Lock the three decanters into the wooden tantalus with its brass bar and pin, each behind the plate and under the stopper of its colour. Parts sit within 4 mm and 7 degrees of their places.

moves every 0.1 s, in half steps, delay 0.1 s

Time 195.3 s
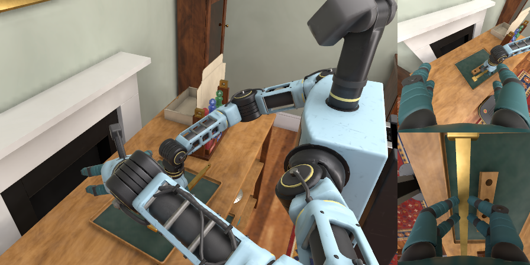C535 R483703430500600501414500551011t519486630i519513631m481513631r481486630e551630470 L461610366467559574591498542112t519566631i519434631m481434631r481566631e546582274

R496410565501484501500
R497402571501482501500
R498398569501480501500
R496396568503480500500
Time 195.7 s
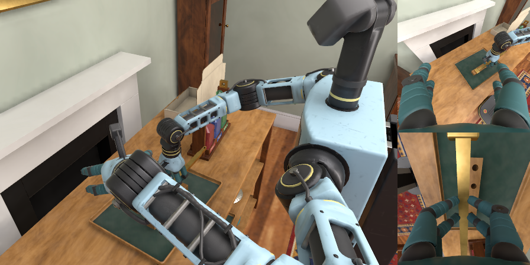C535 R480691444500600502412499548011t519486630i519514631m481513631r481486630e552624478 L461610366467559574591498542112t519566631i519434631m481434631r481566631e546582274

R499398565503478500500
R500404558503476500500
R506420541501476501500
R509438520501478501500
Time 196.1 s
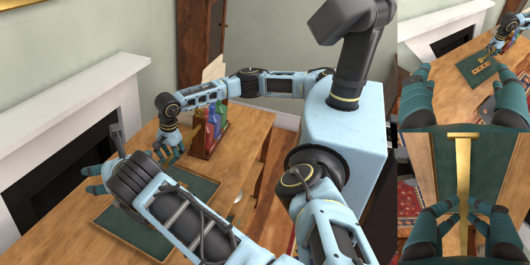C535 R478677460500600503410499543011t519486630i519513631m481513631r481486630e554617485 L461610366467559574591498542112t519566631i519434631m481434631r481566631e547582274

R511460497
hold
hold
hold
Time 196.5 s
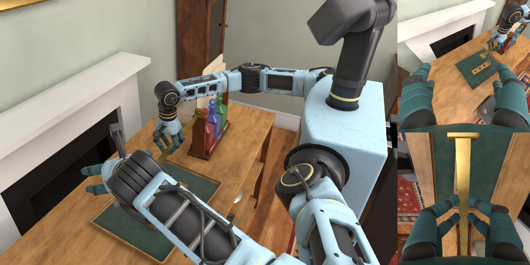C535 R477672465500600503408499540011t519486630i519513631m481513631r481486630e556614488 L461610366467559574591498542112t519566631i519434631m481434631r481566631e547582273

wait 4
R517490467
hold
hold
hold
R517490470
R519490474
